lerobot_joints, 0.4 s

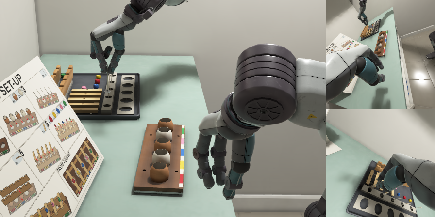R joints 84 60 -88 105 39 -64 74, 739 -332 151, 7 -1 -100, 96 -26 8, 0, tips 21 44 154, 25 63 155, 9 54 91. L joints 48 54 -32 92 95 -82 -60, 638 349 142, 0 0 -100, -15 99 0, 20, tips 21 -38 153, 30 -78 155, 6 -78 154. Torso joints 554. Base. Camera 923 974 559, -25 -89 -38, -96 26 2
{"right_j1.pos": 83.9, "right_j2.pos": 59.8, "right_j3.pos": -87.5, "right_j4.pos": 105.1, "right_j5.pos": 39.0, "right_j6.pos": -64.0, "right_j7.pos": 73.9, "right_grip.pos": 0, "right_thumb_x.pos": 21.0, "right_thumb_y.pos": 43.9, "right_thumb_z.pos": 153.5, "right_index_x.pos": 25.3, "right_index_y.pos": 63.0, "right_index_z.pos": 154.6, "right_middle_x.pos": 8.7, "right_middle_y.pos": 53.8, "right_middle_z.pos": 90.7, "left_j1.pos": 47.7, "left_j2.pos": 54.1, "left_j3.pos": -32.3, "left_j4.pos": 91.7, "left_j5.pos": 94.5, "left_j6.pos": -82.0, "left_j7.pos": -60.3, "left_grip.pos": 17, "left_thumb_x.pos": 21.2, "left_thumb_y.pos": -37.9, "left_thumb_z.pos": 153.0, "left_index_x.pos": 29.8, "left_index_y.pos": -77.7, "left_index_z.pos": 154.6, "left_middle_x.pos": 5.9, "left_middle_y.pos": -78.4, "left_middle_z.pos": 154.1, "t1.pos": 553.6, "forward.pos": 0.0, "left.pos": 0.0, "turn_left.pos": 0.0}

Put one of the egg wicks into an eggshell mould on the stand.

{"right_j1.pos": 84.9, "right_j2.pos": 54.9, "right_j3.pos": -87.9, "right_j4.pos": 107.8, "right_j5.pos": 37.4, "right_j6.pos": -70.8, "right_j7.pos": 78.9, "right_grip.pos": 0, "right_thumb_x.pos": 21.7, "right_thumb_y.pos": 47.9, "right_thumb_z.pos": 152.4, "right_index_x.pos": 25.0, "right_index_y.pos": 65.3, "right_index_z.pos": 154.9, "right_middle_x.pos": 8.7, "right_middle_y.pos": 53.8, "right_middle_z.pos": 90.6, "left_j1.pos": 47.6, "left_j2.pos": 54.1, "left_j3.pos": -32.4, "left_j4.pos": 91.6, "left_j5.pos": 94.5, "left_j6.pos": -82.0, "left_j7.pos": -60.4, "left_grip.pos": 17, "left_thumb_x.pos": 21.0, "left_thumb_y.pos": -37.9, "left_thumb_z.pos": 153.0, "left_index_x.pos": 29.8, "left_index_y.pos": -77.9, "left_index_z.pos": 154.7, "left_middle_x.pos": 6.0, "left_middle_y.pos": -78.5, "left_middle_z.pos": 154.1, "t1.pos": 553.9, "forward.pos": 0.0, "left.pos": 0.0, "turn_left.pos": 0.0}
